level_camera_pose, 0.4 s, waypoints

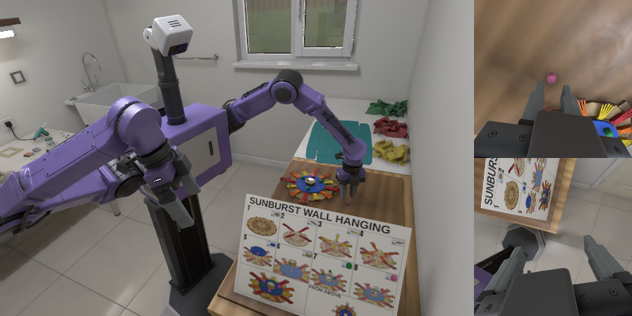R -138 386 457, 31 95 -1, -2 0 -100, 94. L 373 733 859, 0 100 1, -100 0 -5, 28. Base. Camera 791, -5 52 85, 100 9 0
R466597364531595499498500400094 L593683465500600501400500495028 B500500500

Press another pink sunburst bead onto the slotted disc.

R465596365531595499498500400094 L594684463500600500400500493028
